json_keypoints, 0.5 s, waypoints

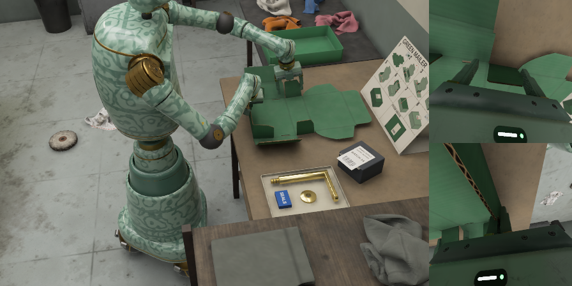R 422 57 44, 0 47 -88, -100 -3 -2, 3. L 615 170 44, 15 0 -99, 99 4 15, 90. Base. Camera 311 -1563 1282, -2 75 -66, 100 -3 -6
{"right": {"points": [422.1, 1.4, 150.1, 433.4, 57.7, 44.1, 410.9, 57.0, 43.8]}, "left": {"points": [597.1, 169.8, 162.9, 669.3, 172.0, 52.4, 560.8, 167.3, 36.1]}, "base": [0.0, 0.0, 0.000]}

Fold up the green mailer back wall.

{"right": {"points": [422.5, 1.4, 140.0, 431.8, 57.0, 33.6, 411.8, 56.6, 33.5]}, "left": {"points": [560.5, 169.8, 199.4, 628.7, 172.1, 86.7, 520.4, 168.2, 73.8]}, "base": [0.0, -0.1, 0.000]}
